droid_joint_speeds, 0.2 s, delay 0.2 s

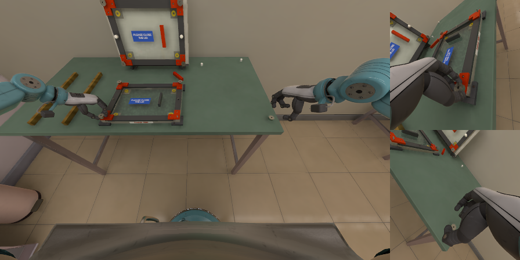R joints 62 75 -51 120 67 -63 26, 493 -317 140, 0 0 -100, 95 31 0, 28, tips 17 19 114, 16 79 118, 6 44 85. L joints 85 65 -91 66 123 -52 -61, 560 435 48, 0 0 -100, -68 73 -1, 14, tips 18 -31 124, 26 -63 125, 5 -58 124. Torso joints 257. Base. Head 0 55. Camera 161 0 500, 57 0 -82, 0 -100 0

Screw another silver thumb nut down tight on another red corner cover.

[0.00, 0.00, 0.00, 0.00, 0.00, 0.00, 0.00, 0.00, -0.008, -0.011, -0.007, 0.008, 0.003, -0.003, 0.004, 0.033, 0.000, 0.00, 0.00, 0.00, 0.00, 0.00, 0.00, 0.00, 1.00, -0.005, 0.001, -0.003, 0.000, 0.000, 0.000, 0.000, 0.000, 0.000, 0.000, 0.000, 0.000, 0.00, 0.00, 0.00]
